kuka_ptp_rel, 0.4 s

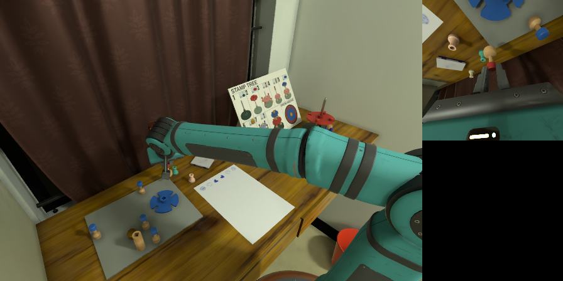R joints -4 -10 113 -23 53 47, 647 -25 100, 46 -28 -84, 53 85 1, 17. Camera 119 359 617, 52 -64 -56, -79 -61 -4

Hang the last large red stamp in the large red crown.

PTP_REL {A1 9.40, A2 -2.70, A3 1.14, A4 1.37, A5 1.27, A6 -2.63}
GRIP(0.0)
